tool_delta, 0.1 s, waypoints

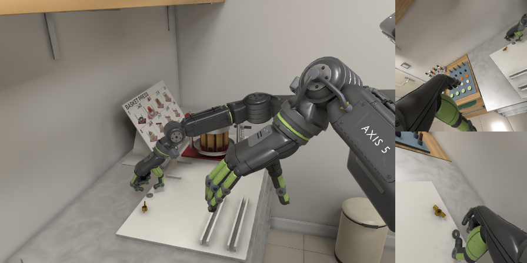R -188 592 902, 0 100 -1, -97 0 -22, 19, tips 17 23 107, 17 71 108, 6 43 74, -10 40 66, -21 39 59. L 75 309 440, 1 100 1, 100 0 -9, 96, tips 15 12 123, 21 -106 124, 4 -106 125, -13 -107 122, -28 -104 102. Base. Camera 626, -1 39 92, 100 4 0

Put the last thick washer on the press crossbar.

R500500504500500500501t500499501i500500500m500501499r500500499l500500500 L500500500500499501500 B500500500
